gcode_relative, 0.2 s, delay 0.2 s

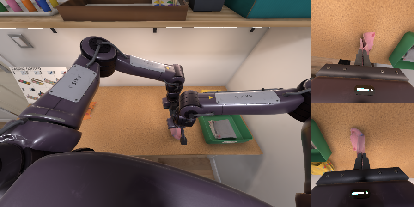R 397 -29 174, 27 5 -96, -37 93 -5, 2. L 478 3 160, -15 -11 -98, 37 -93 5, 2. Base. Camera 128 19 728, 57 15 -81, 26 -97 0

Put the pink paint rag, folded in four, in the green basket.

T1 G91 G1 X-4.0 Y17.5 Z-16.0 A-0.1 B0.3 C-0.3 S0.0
T2 G91 G1 X-4.5 Y16.9 Z-16.1 A-0.2 B0.5 C-0.3 S0.8
